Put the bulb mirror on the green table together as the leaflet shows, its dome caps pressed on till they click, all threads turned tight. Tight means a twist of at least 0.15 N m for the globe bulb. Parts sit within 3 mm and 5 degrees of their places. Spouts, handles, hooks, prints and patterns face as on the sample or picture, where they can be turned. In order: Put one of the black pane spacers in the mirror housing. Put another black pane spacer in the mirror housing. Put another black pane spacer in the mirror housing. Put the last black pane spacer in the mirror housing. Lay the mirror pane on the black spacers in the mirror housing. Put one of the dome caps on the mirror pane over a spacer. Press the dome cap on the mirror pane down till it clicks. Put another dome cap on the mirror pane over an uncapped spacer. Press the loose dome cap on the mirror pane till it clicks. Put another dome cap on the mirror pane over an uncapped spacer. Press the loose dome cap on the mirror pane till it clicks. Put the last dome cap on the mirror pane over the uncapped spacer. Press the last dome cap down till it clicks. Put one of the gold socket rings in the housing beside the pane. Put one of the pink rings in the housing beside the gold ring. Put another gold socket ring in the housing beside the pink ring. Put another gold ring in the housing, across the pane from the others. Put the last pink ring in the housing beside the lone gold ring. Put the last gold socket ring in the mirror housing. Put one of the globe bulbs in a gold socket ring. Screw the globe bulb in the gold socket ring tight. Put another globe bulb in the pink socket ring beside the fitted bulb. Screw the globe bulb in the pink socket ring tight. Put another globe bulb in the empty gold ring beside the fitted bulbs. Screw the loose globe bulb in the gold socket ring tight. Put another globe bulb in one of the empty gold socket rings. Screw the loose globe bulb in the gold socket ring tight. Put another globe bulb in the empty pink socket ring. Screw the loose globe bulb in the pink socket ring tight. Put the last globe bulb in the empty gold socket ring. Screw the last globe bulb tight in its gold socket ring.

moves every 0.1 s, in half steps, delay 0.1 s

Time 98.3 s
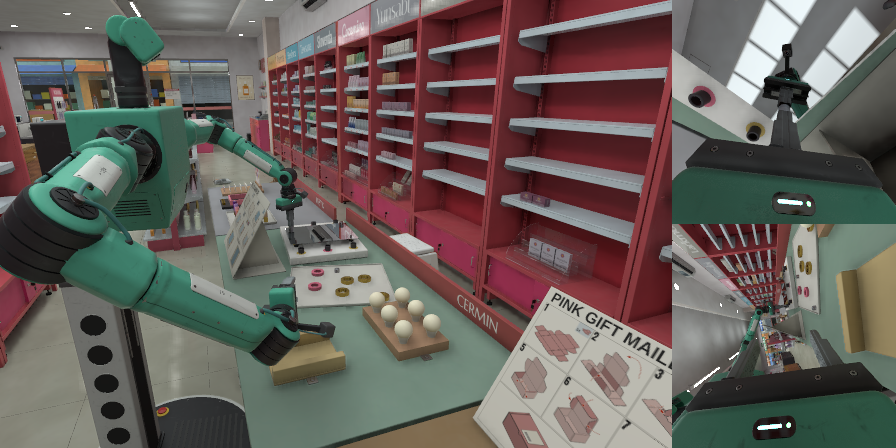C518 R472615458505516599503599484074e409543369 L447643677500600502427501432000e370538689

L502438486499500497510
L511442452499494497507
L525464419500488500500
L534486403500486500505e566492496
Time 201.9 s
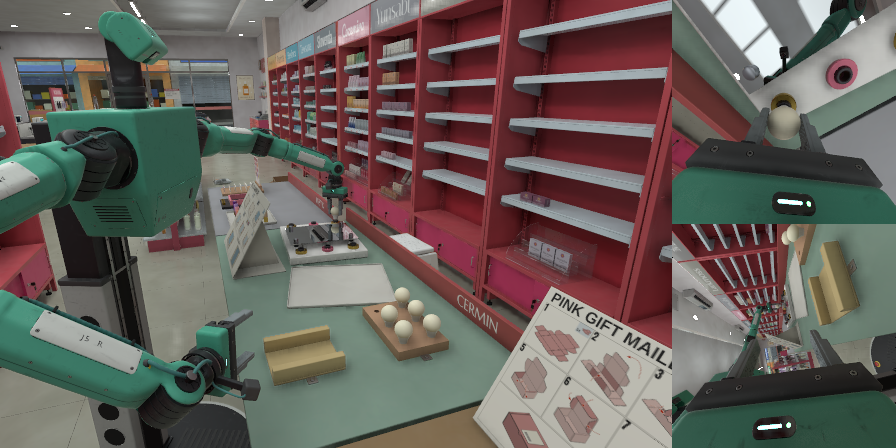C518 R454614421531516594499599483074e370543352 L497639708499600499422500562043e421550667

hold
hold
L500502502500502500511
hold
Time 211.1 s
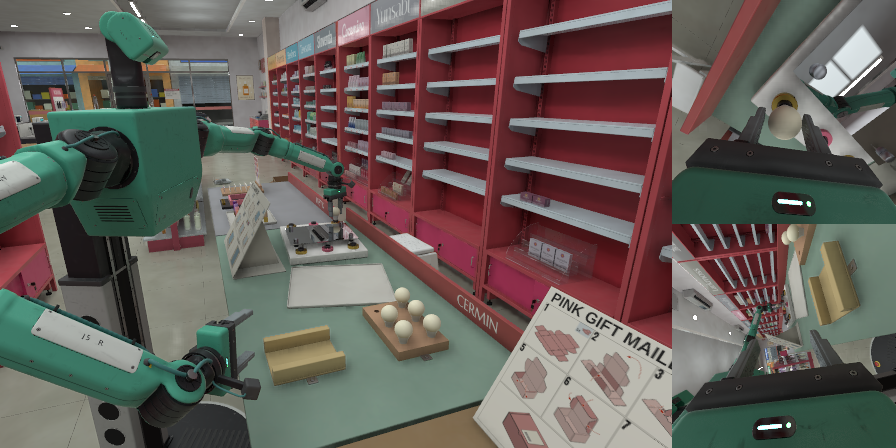C518 R454614422531516594499599483074e370543352 L497640708500600500457500410054e421548667

L498498500500400502500
L496498499500398502500
L498498500500398500500e507492497
L498496500500398500500
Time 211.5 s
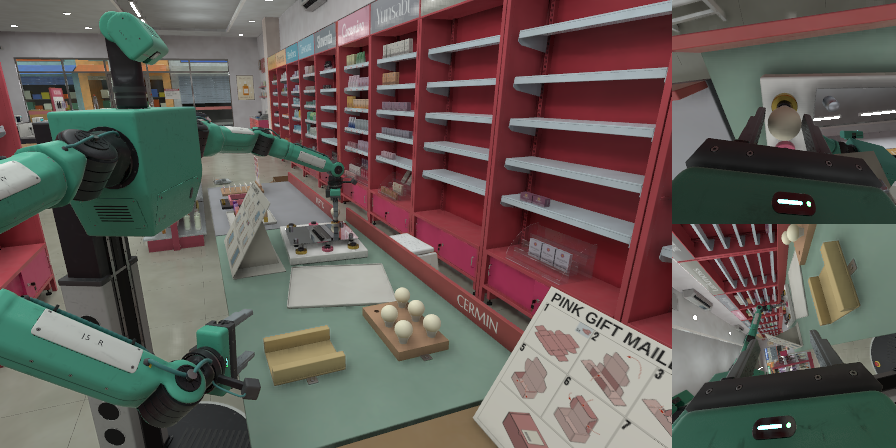C518 R454614422531516594499599483074e370543352 L497640708500600500522500403054e422548667

L498496498500398500500
L496498499500400500500
L496498499500400500500
L498498500500398502500
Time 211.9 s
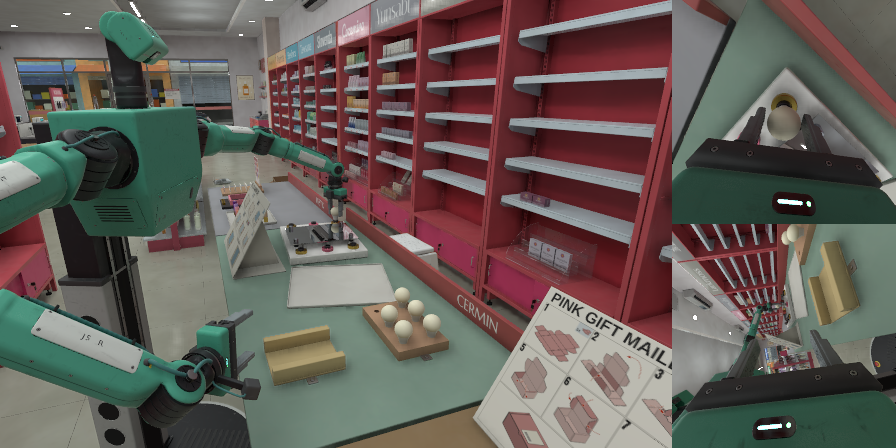C518 R454614422531516594499599483074e370543352 L497640708500600501583501445054e422547667

L498496498500398502500
L498496498500400500500e509492497
L498498500500400500500
L498496500500398500500
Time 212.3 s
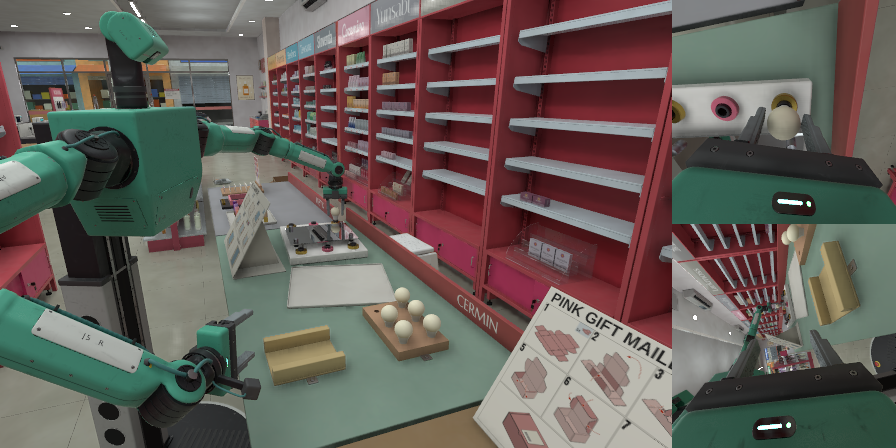C518 R454614422531516594499599483074e370543352 L497640708499600500596501527054e423547666

L496498497502398500500
L498498498502402500500
L498498500500418500500
L498498500500438500495
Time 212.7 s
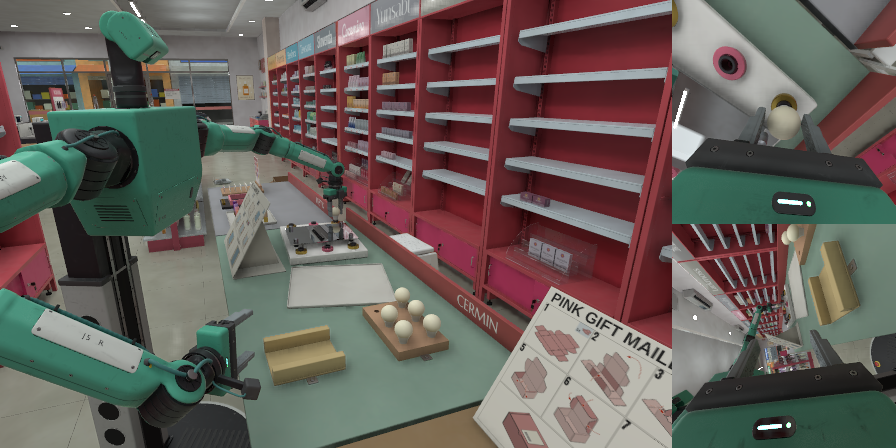C518 R454614422531516594499599483074e370543352 L497640708499600500561501580054e423547666

L498500500500466500500
L498502498
hold
hold
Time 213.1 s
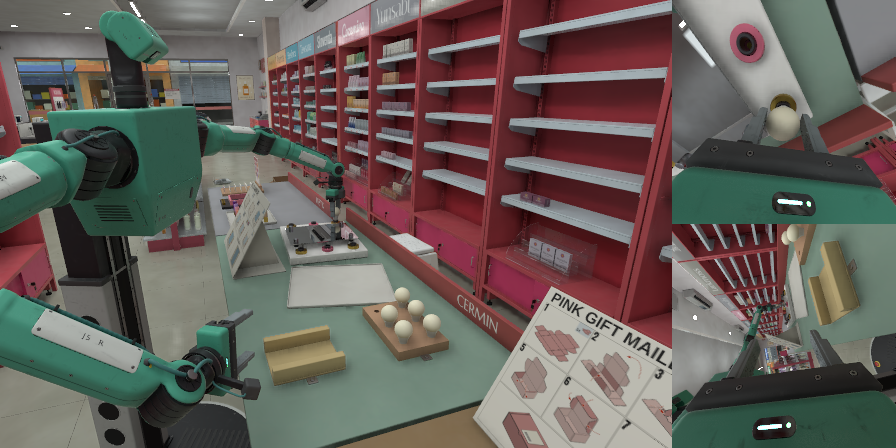C518 R454614422531516594499599483074e370543352 L497640708499600500542501591049e423547666

L498496500500500500495
hold
L498496500500500500495
hold
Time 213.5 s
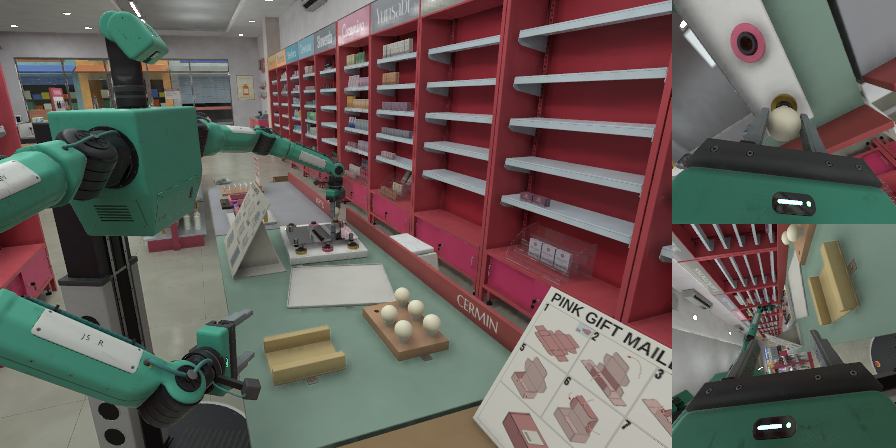C518 R454614422531516594499599483074e370543352 L497640708498600500542501591044e423547666

L498496500500504498500
L498496500500524498505
L498496500500548500500
L498496500500572500500e507498497
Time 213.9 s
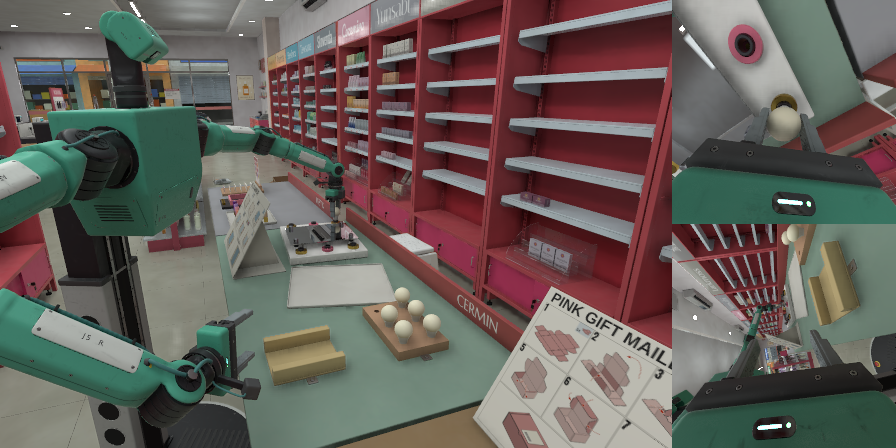C518 R454614422531516594499599483074e370543352 L497640708499600500558501581044e423548666

L498496500500592498500
L498496500500600498500
L498496502500600500500
L498496502500602500500
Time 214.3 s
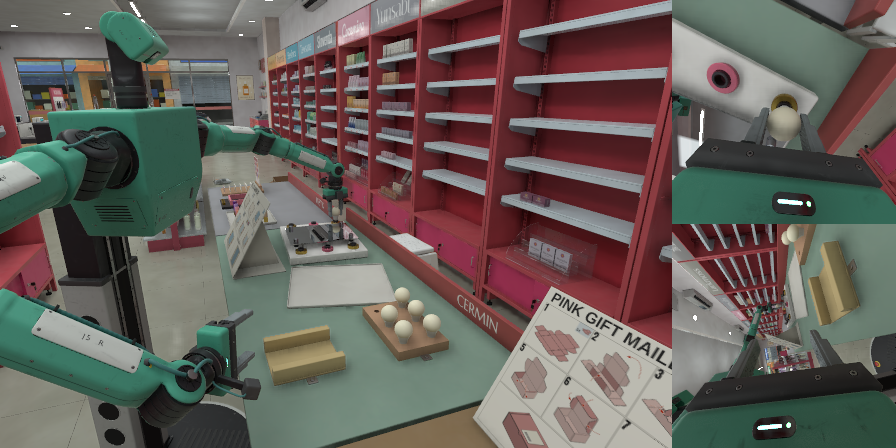C518 R454614422531516594499599483074e370543352 L497640708499600500595501532044e423548667

L498496500500602498500e504500501
L498496500500602498500
L498496500500602498500
L498496500500600498500
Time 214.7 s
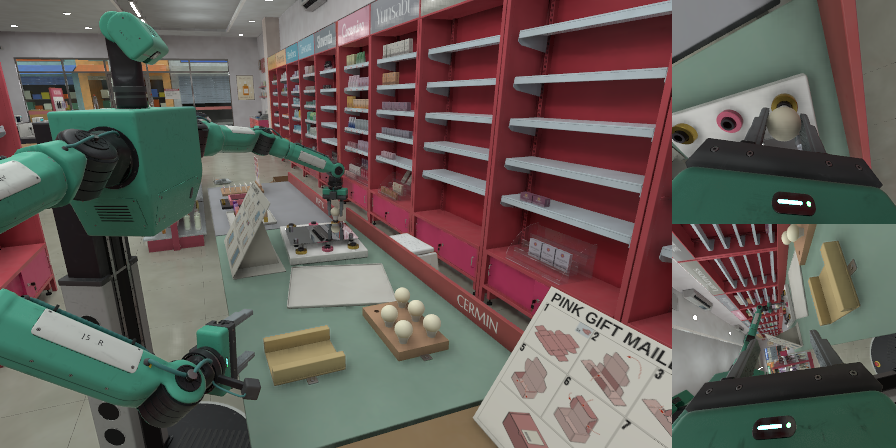C518 R454614422531516594499599483074e370543352 L497641708499600501590501457044e422548667

L498496500498600498500
L498496500498602500500e505500497
L498496500500602498500
L498494500500602498500
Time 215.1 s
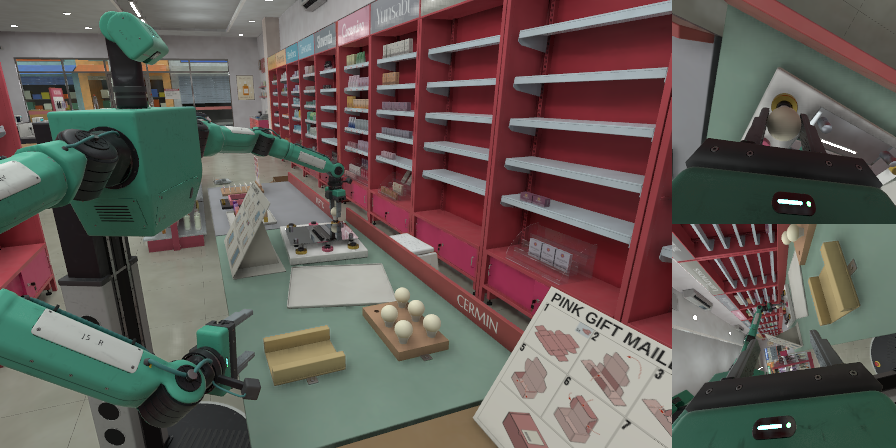C518 R454614422531516594499599483074e370543352 L497641708500600501527501404044e422548667

L498494500498602500500
L498494500498600500500
L498494500500600498500e506496499
L498494500500602498500
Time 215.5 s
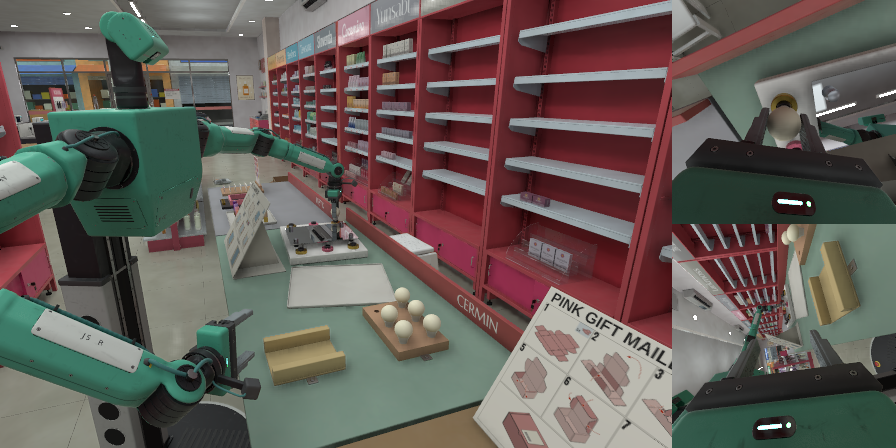C518 R454614422531516594499599483074e370543352 L497641708500600501462500408044e422548667

L498494500500602500500
L498494500500602500500
L498494500500600500500
L498494500500600500500
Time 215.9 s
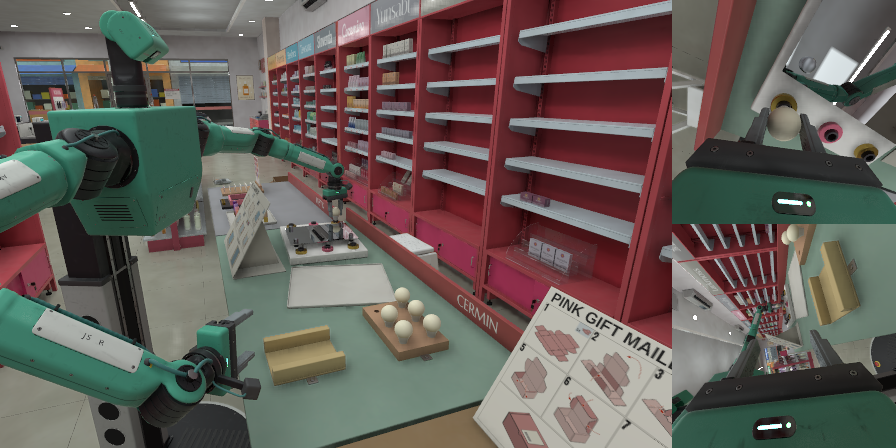C518 R454614422531516594499599483074e370543352 L497641708500600500408500460044e422549667

L498494500500602500500
L498494500500602500500e507496497
L498494500500598500500
L498494500500582500500
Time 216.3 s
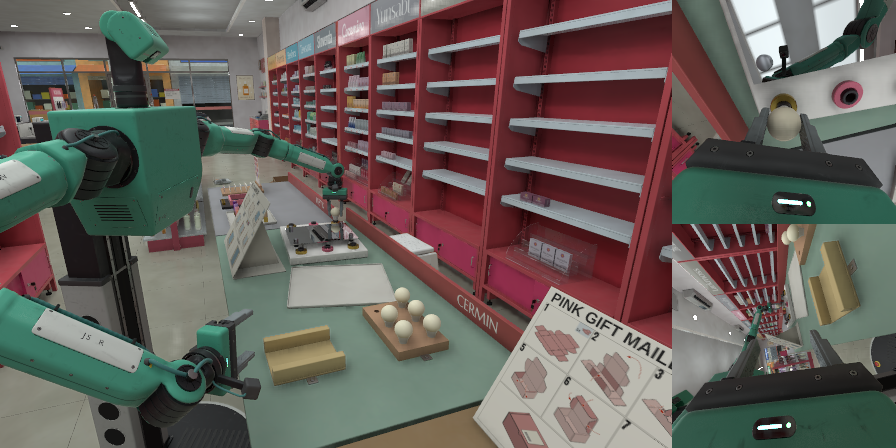C518 R454614422531516594499599483074e370543352 L497641708499600500406499534044e422549667

L498492500498562500500
L498492500500534500500
hold
L498492500500502498500
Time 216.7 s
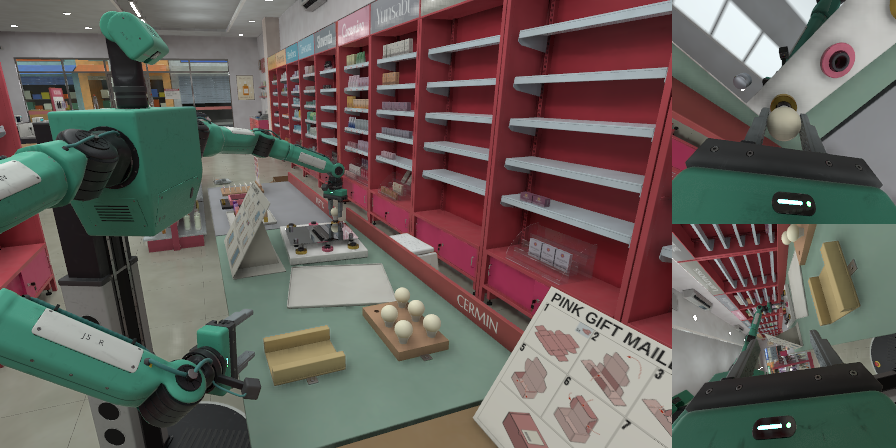C518 R454614422531516594499599483074e370543352 L497641708499600500426499567044e422550667

hold
hold
L498492500500498498511
hold
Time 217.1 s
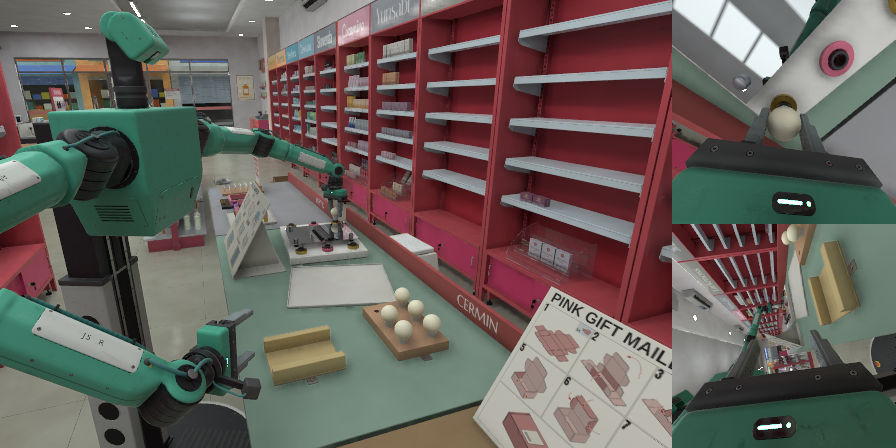C518 R454614422531516594499599483074e370543352 L497641708499600500426500567044e422550667

hold
L498498498500500500500
L500500500500496500500
L500500500500476500500
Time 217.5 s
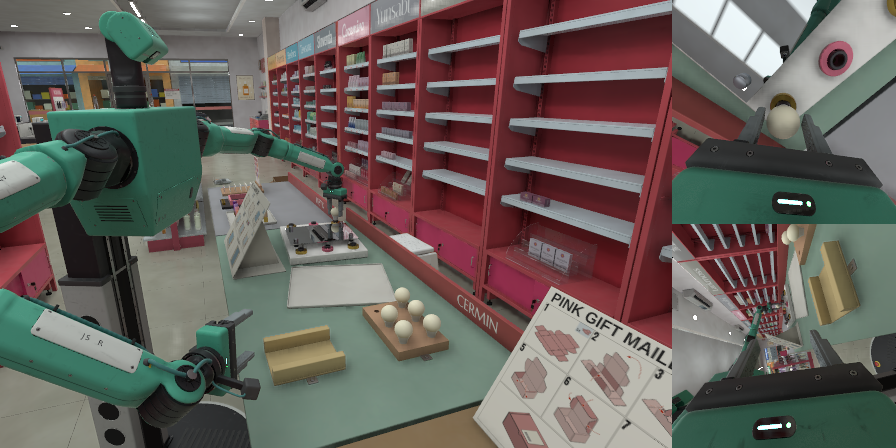C518 R454614422531516594499599483074e370543352 L497640708499600500425500566055e422549667

L498498498500452500500
L496496497500428500500
L496496499500410500500
L498498500500400500500e506498499
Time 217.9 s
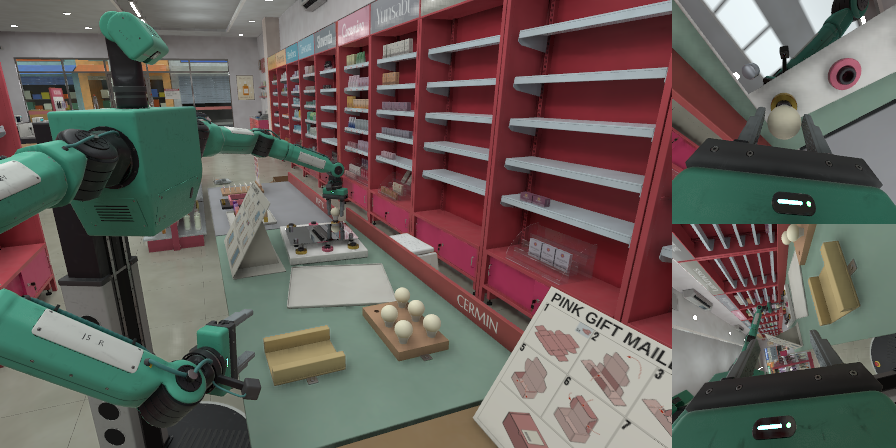C518 R454614422531516594499599483074e370543352 L497640708500600500405500530055e421550667

L498498500500398500500
L500496498500398500500
L498498500500400502500
L498498500500400502500e509494494
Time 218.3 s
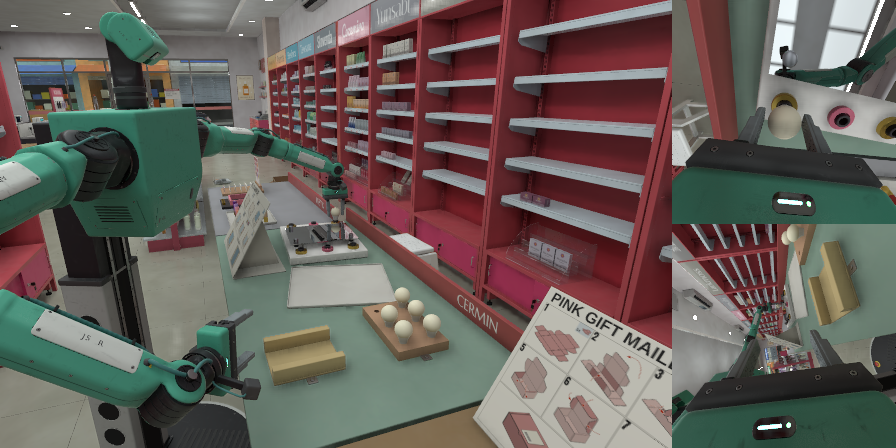C518 R454614422531516594499599483074e370543352 L497640708500600500410500456055e422549667

L498498500500398500500
L498496498500398500500
L496498497500398500500
L496498499500398500500
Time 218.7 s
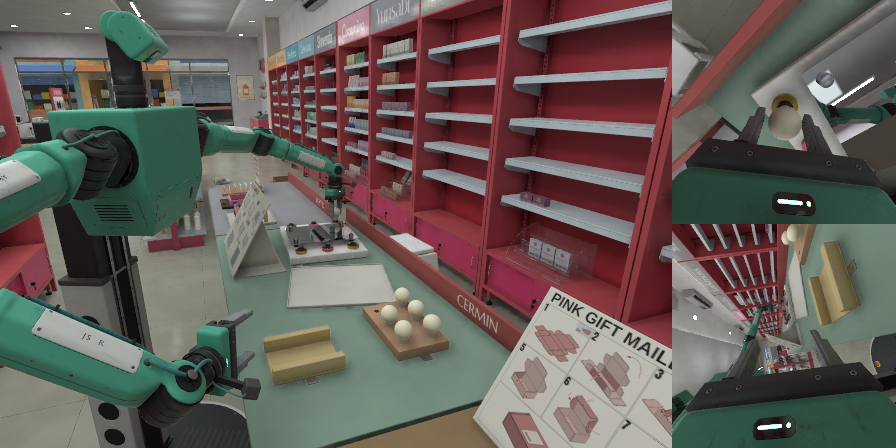C518 R454614422531516594499599483074e370543352 L497640708500600500475500403055e422548667

L496498499500400500500
L498498500500400502500
L498496500500398502500e511496496
L498498500500398500500
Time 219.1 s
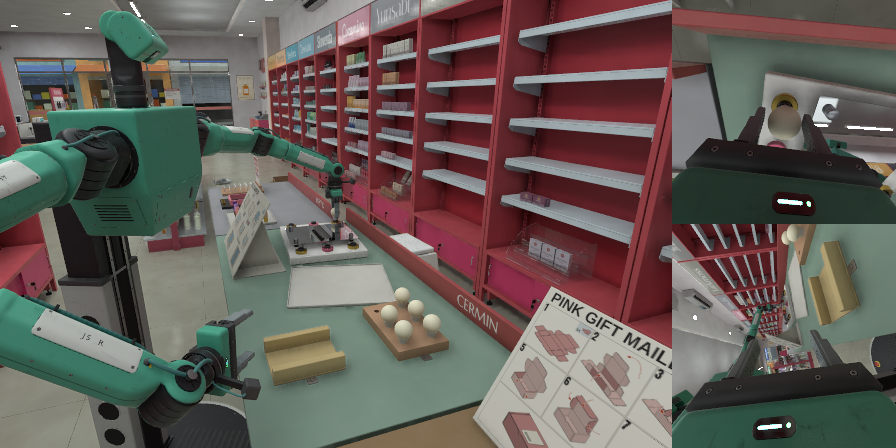C518 R454614422531516594499599483074e370543352 L497640708499600500540501408055e422548667

L498496500500400500500
L496498499500398500500
L498498498500398500500
L498498498500398500500e507496497
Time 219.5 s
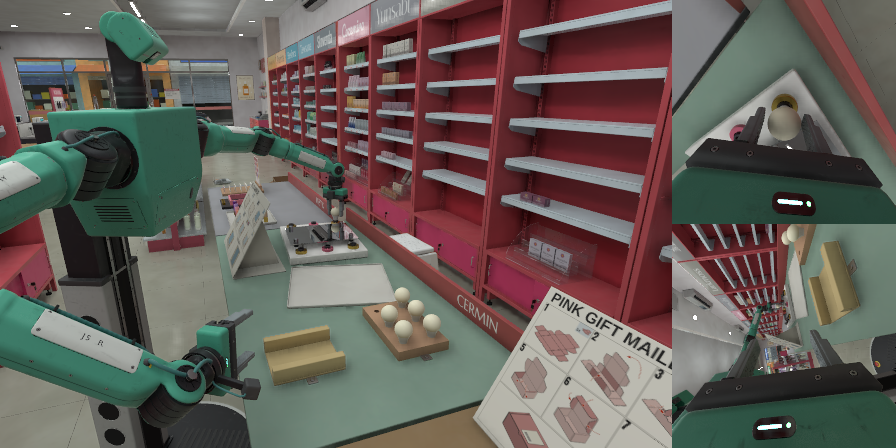C518 R454614422531516594499599483074e370543352 L497640708499600500593501462055e422548667

L498498500500400500500
L498496500500400500500
L498496498500398500500
L498498498500398500500
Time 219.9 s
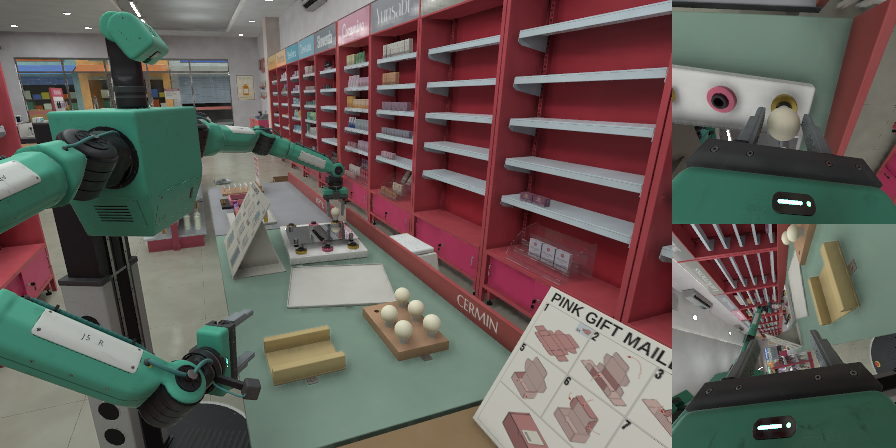C518 R454614422531516594499599483074e370543352 L497640708499600500593501536055e423548667

L498498500500402500500e509496497
L498498500500418500500
L498496498500440500495
L496500497500466500500
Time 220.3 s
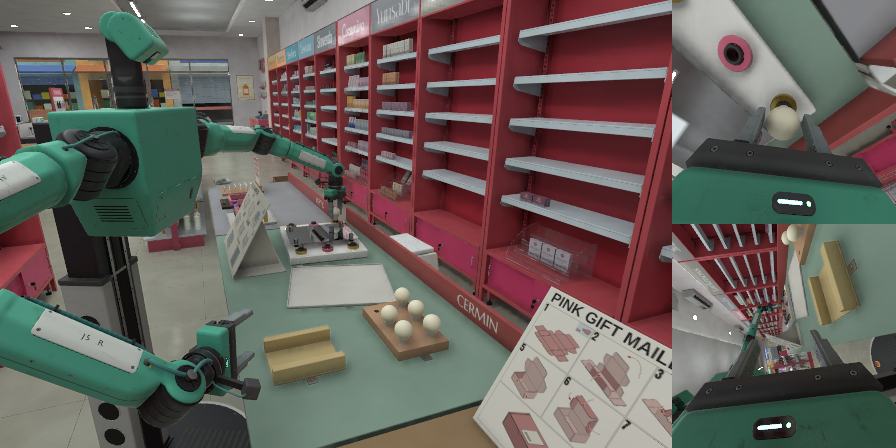C518 R454614422531516594499599483074e370543352 L497640708499600500551501586055e423547666

L498502500
hold
hold
hold
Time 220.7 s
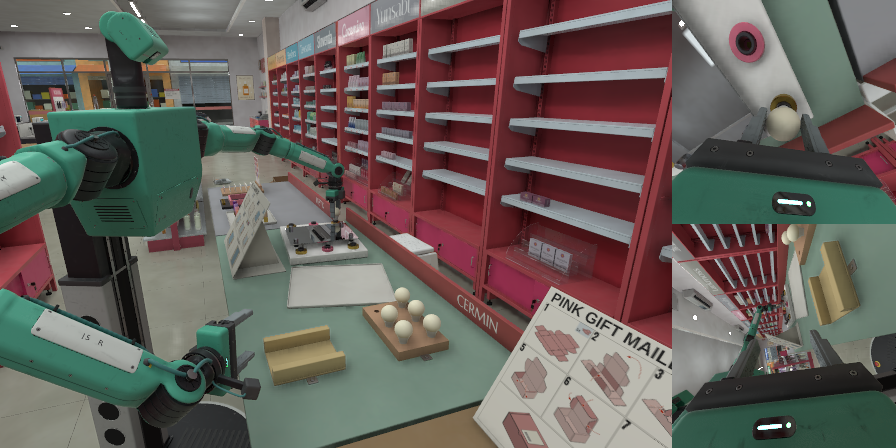C518 R454614422531516594499599483074e370543352 L497641708499600500542501591050e423547666

L498498500500500500495
hold
L498498498500500500495
L498498500
L498498500500500500495
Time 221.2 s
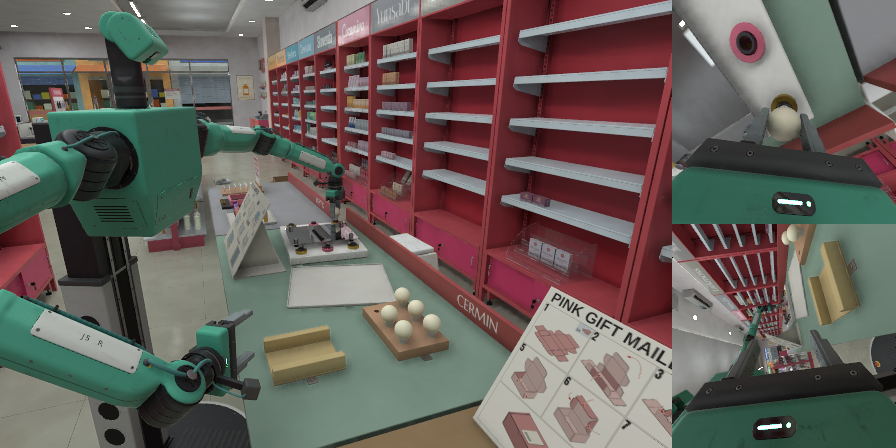C518 R454614422531516594499599483074e370543352 L497641708499600500542501591044e424547666

hold
L498498500500514500500
L498498500500536500500
L498496500500560500500
L498496500500584500500
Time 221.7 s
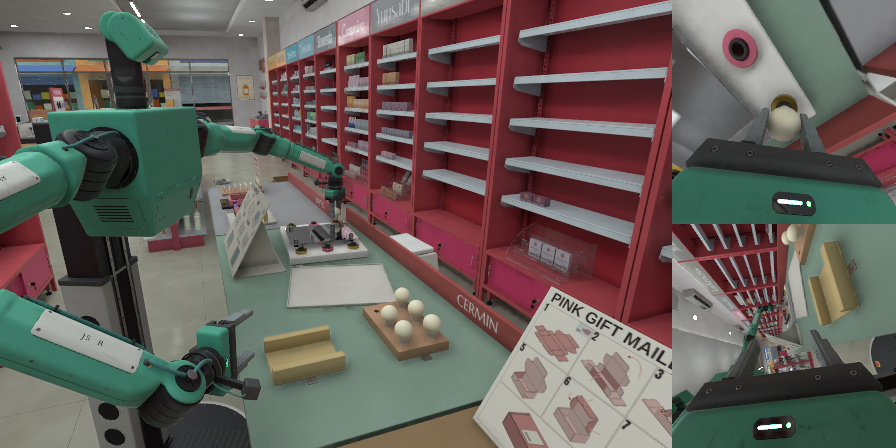C518 R454614422531516594499599483074e370543352 L497641708499600500564501577044e423548666

L498496500500596498500
L498496500500600498500e504500501
L498496500500602498500
L498496500500602498500
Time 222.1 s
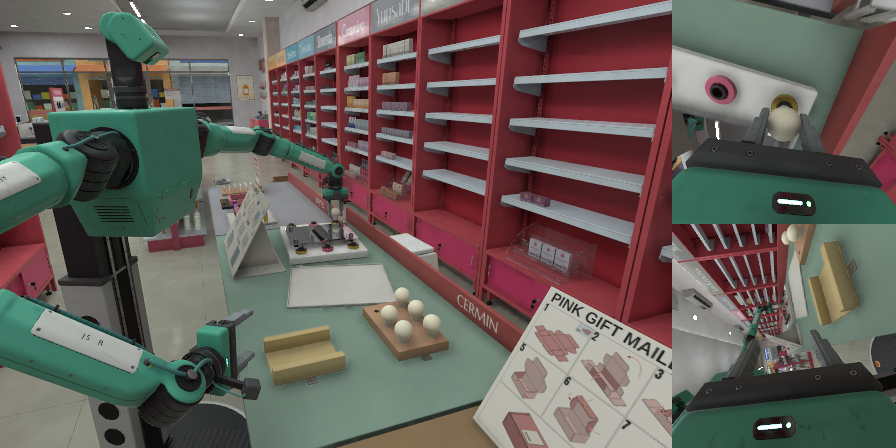C518 R454614422531516594499599483074e370543352 L497641708499600500600501504043e423548667

L498496500500600498500
L498496500500600498500e506496499
L498496500500602498500
L498496500500602498500
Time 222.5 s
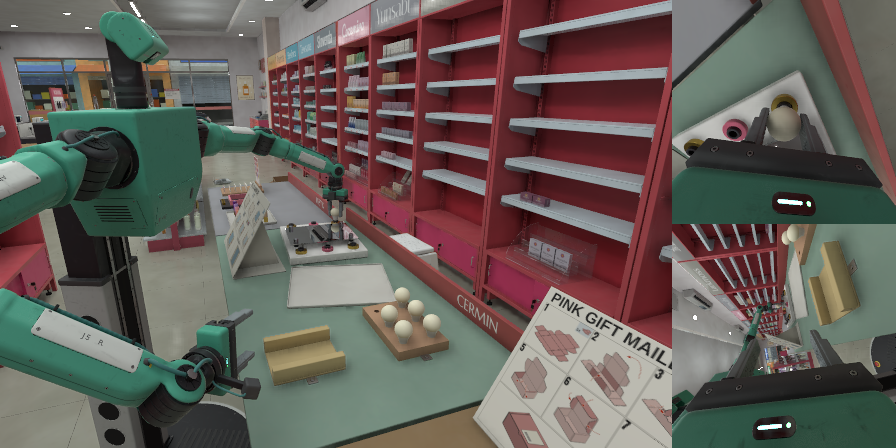C518 R454614422531516594499599483074e370543352 L497641708499600501575501434043e423547667

L498496500500602500500
L498496500498602500500
L498496500498600500500
L498496500500600498500
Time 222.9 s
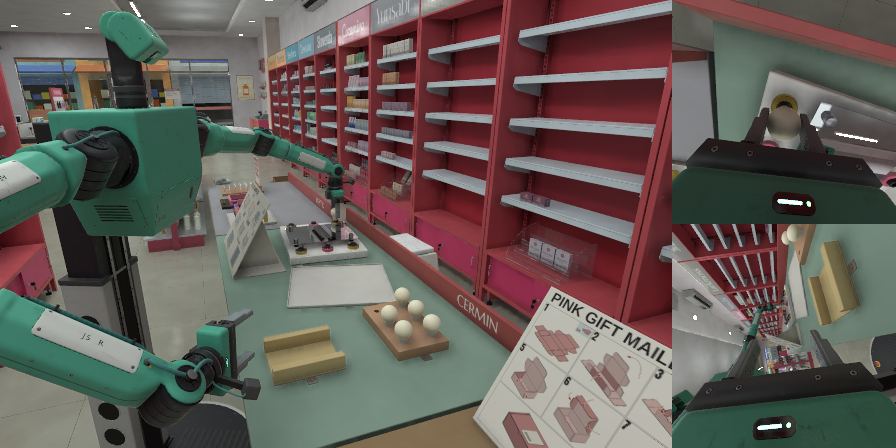C518 R454614422531516594499599483074e370543352 L497641708499600501509501400043e422549667

L498494500498602498500
L498494500498602500500e507498497
L498494500500602500500
L498494500500602500500
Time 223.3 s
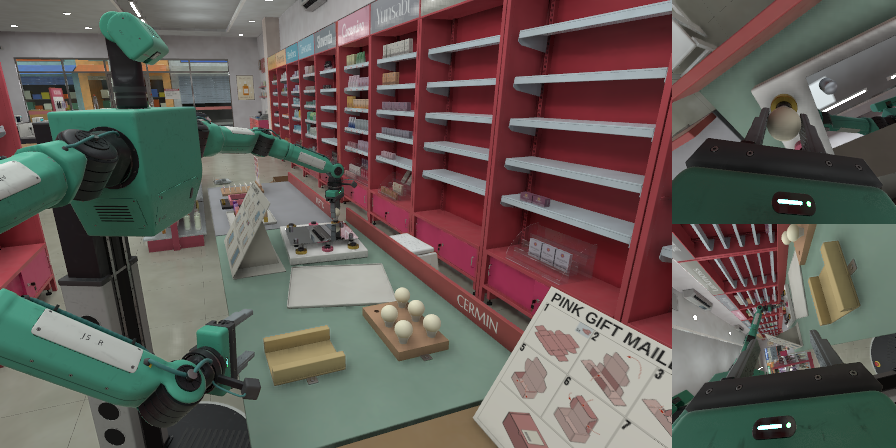C518 R454614422531516594499599483074e370543352 L497641708500600500437500422043e422549667

L498494502500602500500
L498494502500600500500
L498494502500600498500
L498494502500602498500e504498499
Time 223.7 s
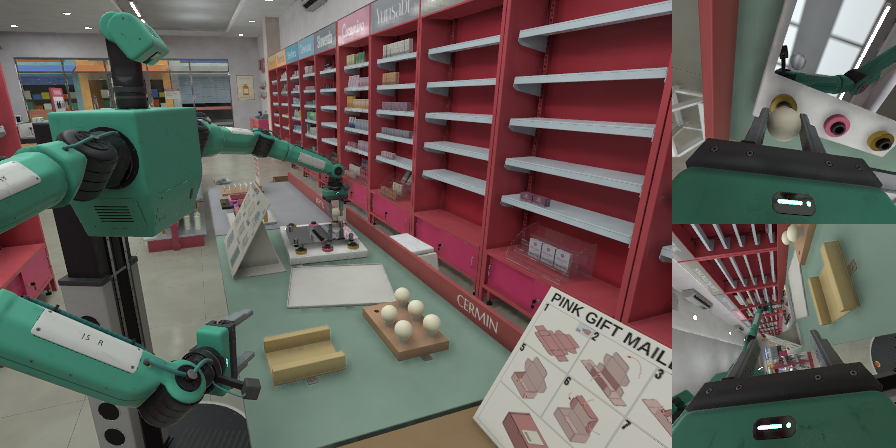C518 R454614422531516594499599483074e370543352 L497641708500600500403500478043e422550667

L498494502500602498500
L498494500500602498500
L500494500500592498500
L500494500500574498500
